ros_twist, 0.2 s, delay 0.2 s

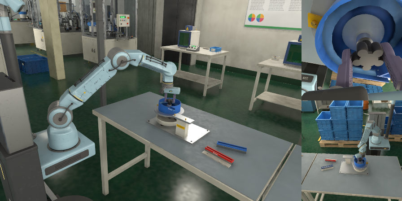R 640 -219 158, 0 0 -100, 48 -88 0, 40. Base. Camera -349 -995 661, 68 63 -38, 69 -72 4

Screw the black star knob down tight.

twist: {linear: {x: 0.043, y: -0.008, z: 0.000}, angular: {x: 0.00, y: 0.00, z: -2.05}}
gripper: {position: 0.031}
cmd_vel: {linear: {x: 0.000, y: 0.000}, angular: {z: 0.00}}
